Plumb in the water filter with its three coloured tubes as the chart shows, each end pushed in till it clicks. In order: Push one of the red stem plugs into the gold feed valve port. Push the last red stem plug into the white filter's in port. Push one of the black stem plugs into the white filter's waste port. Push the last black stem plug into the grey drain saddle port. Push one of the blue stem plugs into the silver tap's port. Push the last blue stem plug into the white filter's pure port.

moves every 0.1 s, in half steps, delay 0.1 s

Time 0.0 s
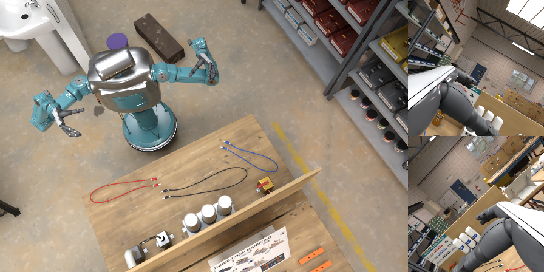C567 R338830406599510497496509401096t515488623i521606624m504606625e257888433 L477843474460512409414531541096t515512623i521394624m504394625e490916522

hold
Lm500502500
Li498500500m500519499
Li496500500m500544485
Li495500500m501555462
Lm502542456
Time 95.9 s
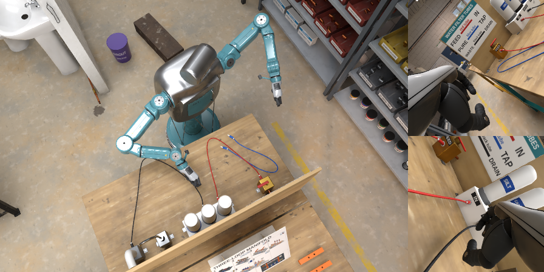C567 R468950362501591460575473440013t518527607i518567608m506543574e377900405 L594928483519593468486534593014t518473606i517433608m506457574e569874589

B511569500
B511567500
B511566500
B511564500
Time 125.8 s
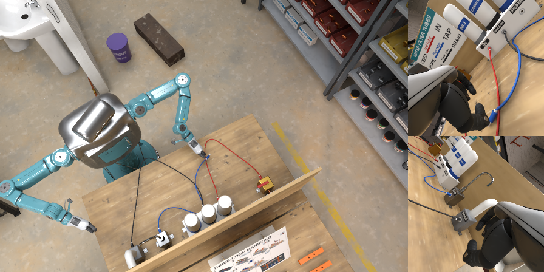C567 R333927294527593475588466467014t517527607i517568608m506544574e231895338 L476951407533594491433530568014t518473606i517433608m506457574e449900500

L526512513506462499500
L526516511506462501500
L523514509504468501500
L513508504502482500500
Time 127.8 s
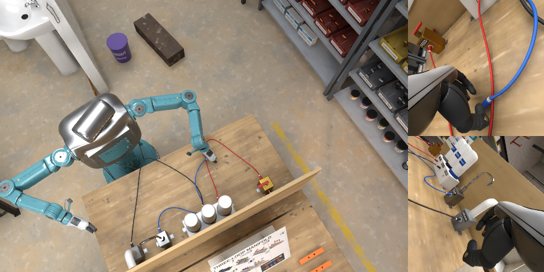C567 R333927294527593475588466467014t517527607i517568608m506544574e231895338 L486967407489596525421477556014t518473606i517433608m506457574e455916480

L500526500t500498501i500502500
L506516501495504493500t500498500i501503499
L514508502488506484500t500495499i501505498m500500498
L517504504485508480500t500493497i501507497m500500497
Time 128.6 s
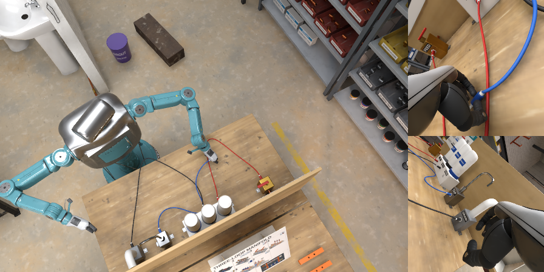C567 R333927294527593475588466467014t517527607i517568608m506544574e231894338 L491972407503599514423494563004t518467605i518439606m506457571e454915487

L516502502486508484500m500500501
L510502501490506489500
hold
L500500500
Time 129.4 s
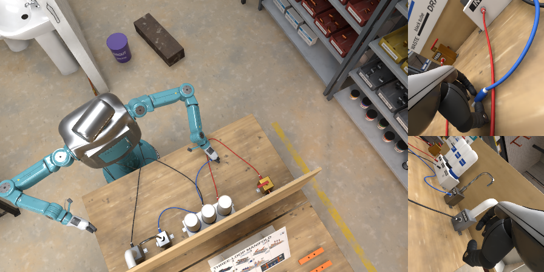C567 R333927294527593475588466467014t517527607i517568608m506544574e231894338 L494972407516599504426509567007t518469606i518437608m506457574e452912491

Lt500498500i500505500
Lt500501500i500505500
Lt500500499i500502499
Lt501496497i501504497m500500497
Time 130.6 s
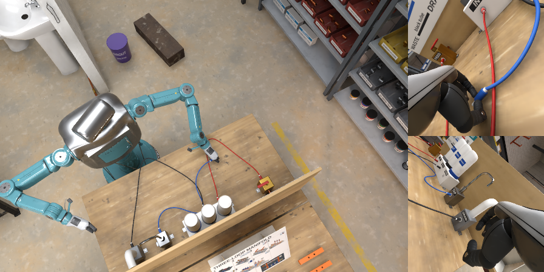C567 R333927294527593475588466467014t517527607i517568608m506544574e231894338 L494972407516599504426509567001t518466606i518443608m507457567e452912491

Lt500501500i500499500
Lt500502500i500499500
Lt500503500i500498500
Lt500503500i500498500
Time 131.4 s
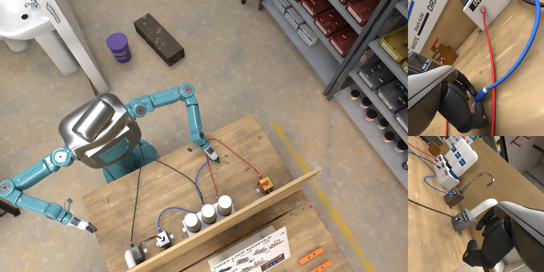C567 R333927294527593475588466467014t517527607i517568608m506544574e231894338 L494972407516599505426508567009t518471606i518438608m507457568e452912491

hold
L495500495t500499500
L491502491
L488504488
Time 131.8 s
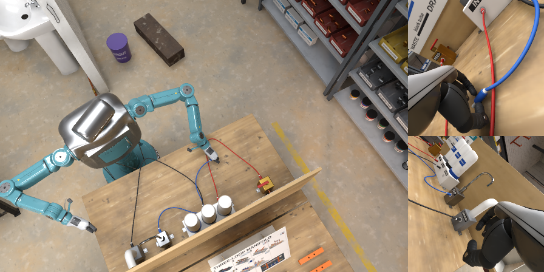C567 R333927294527593475588466467014t517527607i517568608m506544574e231894338 L494972406515599505426508567010t518471606i518436608m507457569e452913491

L488504490
L493502493
hold
hold
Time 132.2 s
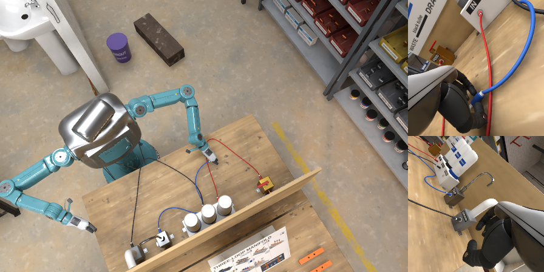C567 R333927294527593475588466467014t517527607i517568608m506544574e231894338 L492973405516599504426509567009t517471606i518436608m507457569e452914490

Lt500498501i500503500m500500505
Lt500496501i500505500
Li501505500
L500502500t501496500i501505500
Li501505500
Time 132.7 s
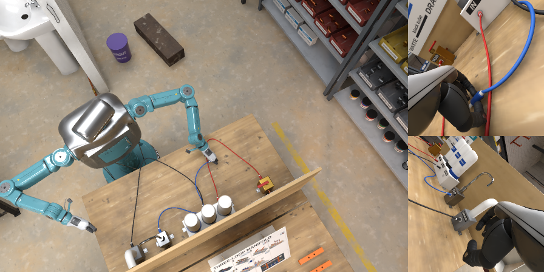C567 R333927294527593475588466467014t517527607i517568608m506544574e231894338 L492973405515599504427508567004t517468606i518440608m507457573e452914490

Lt501501500i500502499
Lt501498498i501504497m500500499
Lt501494496i501507495m500500497
Lt501493497
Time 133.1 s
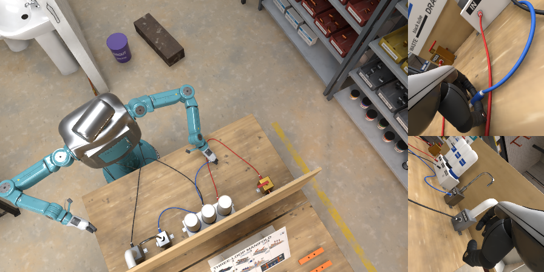C567 R333927294527593475588466467014t517527607i517568608m506544574e231894338 L492973404515599504426509567003t517468606i519442608m507457574e452914490

Lt501492497i501508496m500500497
Lm500500497
Lm500500497
Lm500500497
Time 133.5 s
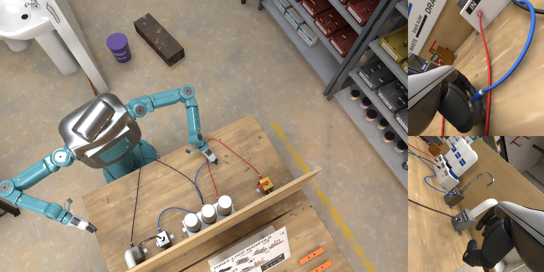C567 R333927294527593475588466467014t517527607i517568608m506544574e231894338 L492973405515599504426508567001t518466606i518443607m507457570e452914490

hold
Li502509496m500500497
hold
L502500500m500500497
hold
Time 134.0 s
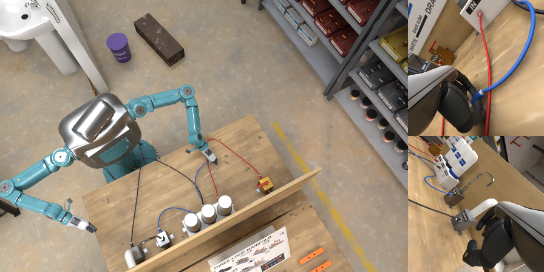C567 R333927294527593475588466467014t517527607i517568608m506544574e231894338 L492973405516599504426509567001t518466606i519443608m507457566e452914490

hold
Lm500499499
hold
L500488500t501489494i501512493
L500466500t501486492i502514491m500499500
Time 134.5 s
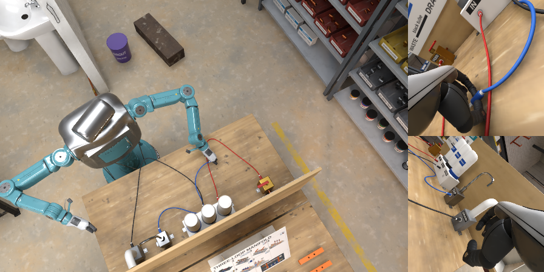C567 R333927294527593475588466467014t517527607i517568608m506544574e231894338 L492973405515599505426508567001t518466606i520443608m507456563e452914490

L496452499500504498500t502485492i501515491
L489454495500512498500i499515491
L487464494498524498500
L485472494497532496500
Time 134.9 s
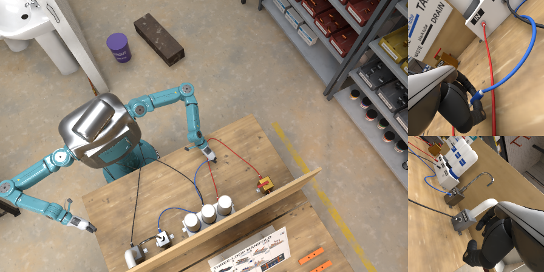C567 R333927294527593475588466467014t517527607i517568608m506544574e231894338 L490964404517599503431510572001t517465605i519443608m507455563e452911491

L483478492497536496500
L481480493497536496500
L481478491497536496500
L479478491497536496500
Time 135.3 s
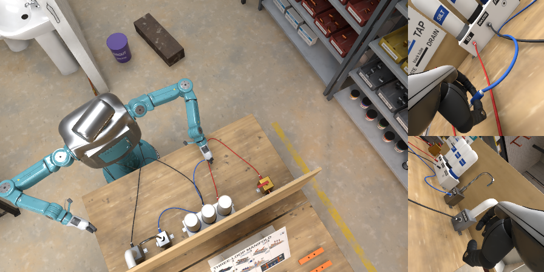C567 R333927294527593475588466467014t517527607i517568608m506544574e231894338 L487959402520598497452513587001t518465605i519443608m507455563e451906495

L479478493496538499500
L479480493496538499500
L481480491497536496500
L481480491497536496500
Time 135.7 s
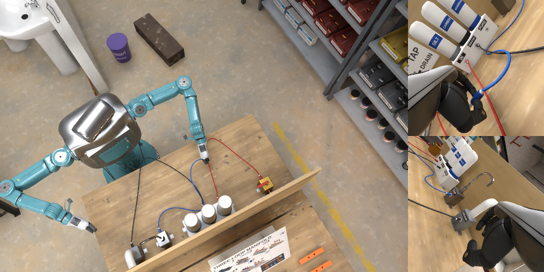C567 R333927294527593475588466467014t517527607i517568608m506544574e231894338 L482954400520597489478516596001t518465605i519443608m507455563e450902498

L485482494497530496500
L494490497
hold
Lt501486493i503516489
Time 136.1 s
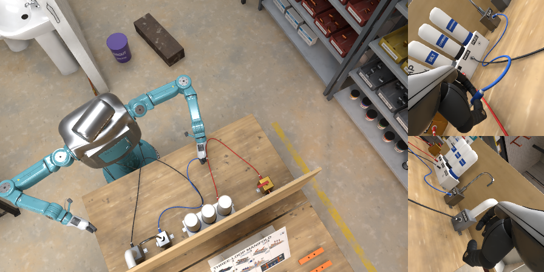C567 R333927294527593475588466467014t517527607i517568608m506544574e231894338 L480951399520597484494517598001t518465605i519443608m507455563e450901498

hold
hold
hold
B500501497
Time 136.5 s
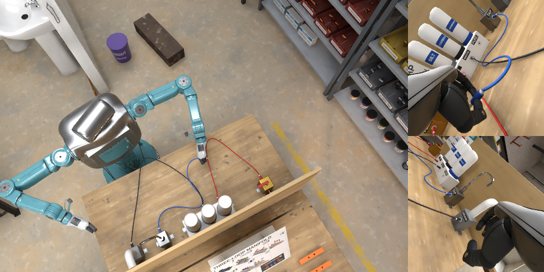C567 R333927294527593475588466467014t517527607i517568608m506544574e231894338 L480951399520597484494517598001t518465605i519443608m507455563e450901498

B501501486
B502500470
B502499454
B502499443
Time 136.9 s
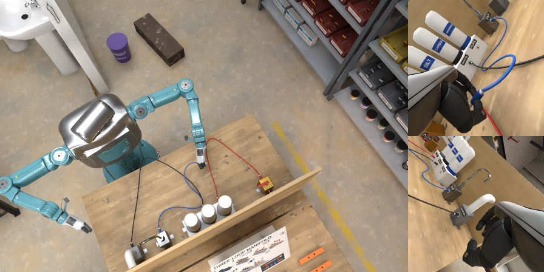C567 R324927293525593473586466461014t517527607i517568608m506544574e227894342 L477951388519597483501517599001t518465605i519443608m507455563e453901492

B503500437
B503500437
B503500442
B502500453
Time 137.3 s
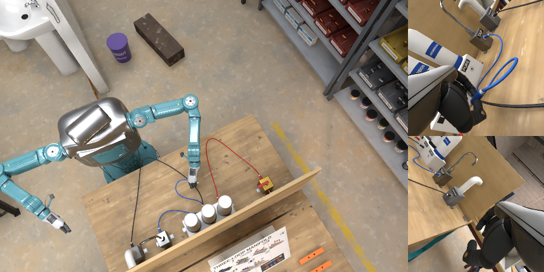C567 R296927295520593469577466446014t517527607i517568608m506544574e210894361 L465951359515597480519517597001t518465605i519443608m507455563e460901466

B501500468
B500500485
hold
hold
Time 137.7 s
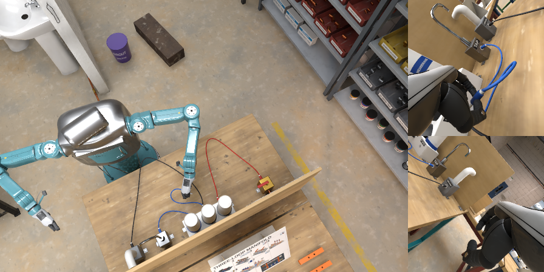C567 R284927297517593467572466440014t517527607i517568608m506544574e203894373 L458951347514597479527517595001t518465605i519443608m507455563e463901451

hold
hold
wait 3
Lt501487494
hold
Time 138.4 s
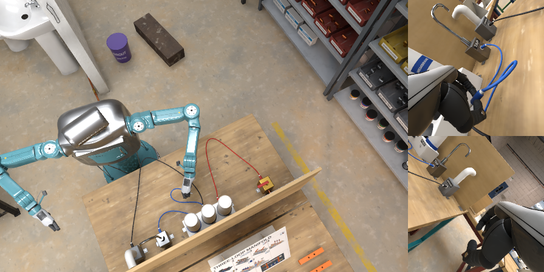C567 R285927297517593467572466440014t517527607i517568608m506544574e203894373 L458951347514597479527517595001t518465605i519443608m507455563e463901451

L500502500500502500500
L492516497498514500500
L483532494496526501500
L481536493496532501500
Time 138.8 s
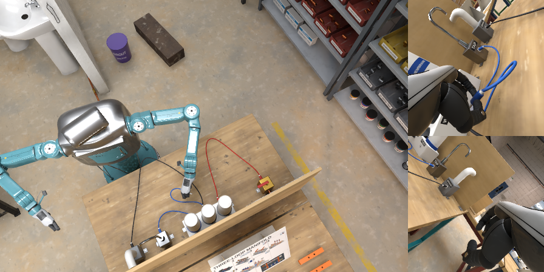C567 R285927297517593467572466440014t517527607i517568608m506544574e203894373 L457954347512596477534518592001t518465605i519443608m507455563e463902451

L479530493496534499500
L479518493496534499500
L481510493496534501500
L481506493496534503500
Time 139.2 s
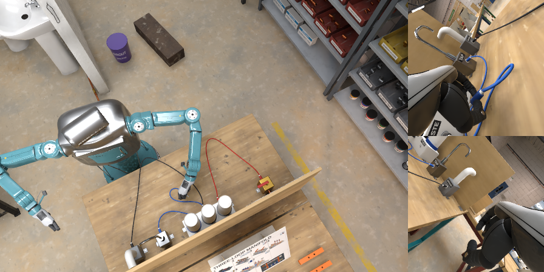C567 R285927297517593467572466440014t517527607i517568608m506544574e203894373 L452959345506596472555520581001t517465605i519443608m507455563e463906448

L481502493496536501500
L481500493494536501500
L479498491494534503500
L479498491496534503500
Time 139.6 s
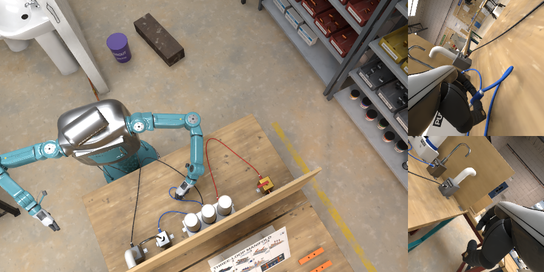C567 R285927297517593467572466440014t517527607i517568608m506544574e203894373 L448959344497595468574524563001t517465605i519443608m507455563e463912443

L481498493496532501500t502487495i504517488
L487500496498522500500
hold
hold
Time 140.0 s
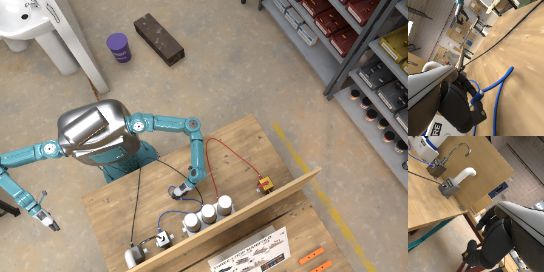C567 R285927297517593467572466440014t517527607i517568608m506544574e203894373 L444959342490594467584526547001t518466606i518444608m507455563e462917437

hold
Lt502485493i504516489
hold
hold
L515502476
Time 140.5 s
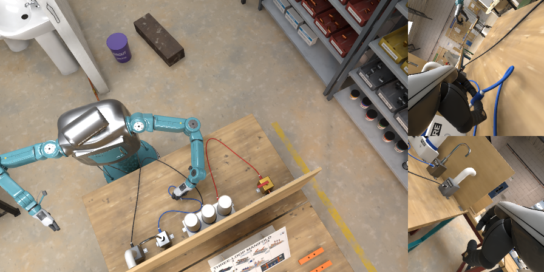C567 R285927297517593467572466440014t517527607i517568608m506544574e203894373 L444959342490594467584526547001t518466606i519444608m507455563e462917437

L531504449
L536506436
L536506438e487512425
L534504443
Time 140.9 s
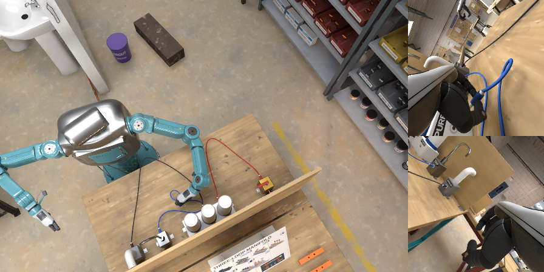C567 R285928297517593467572466440014t517527607i517568608m506544574e203894373 L450960332489594467584526547001t518466606i519444608m507455563e460921427

L531502447
L524502456
L520500467
L511500480
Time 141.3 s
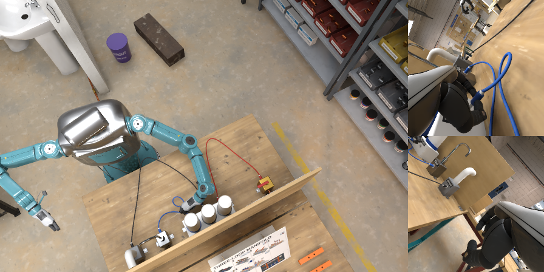C567 R285927297517593467572466440014t517527607i517568608m506544574e203895373 L456960322489594467584526547001t518466606i519444608m507455563e457922412

Lt501487494i503514490m500500499
Lt500491497i502511493
Lt500494498i502508494
hold
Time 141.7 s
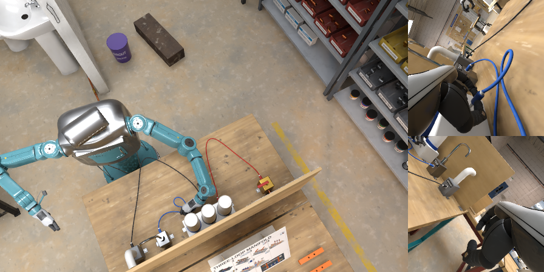C567 R285927297517593467572466440014t517527607i517568608m506544574e203895373 L457960320490594467584526547002t517466607i523444608m507455562e456922408

hold
Li500508495
hold
L502498498
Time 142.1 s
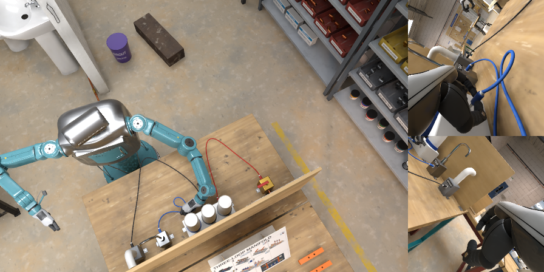C567 R285927297517593467572466440014t517527607i517568608m506544574e203895373 L457960320490594467584526547002t517467607i520444608m507455562e456922409

L503498494
L503500492
L501502490
L501502490
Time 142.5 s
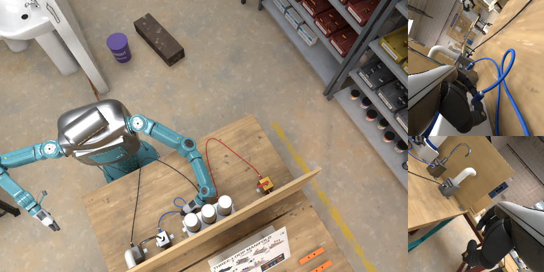C567 R285927297517593467572466440014t517527607i517568608m506544574e203895373 L458960319490594467584526547002t517467607i520444608m507455562e455921407

L503500492498500500500
L505500493496500499500
L503500492494498497500t501493497
hold
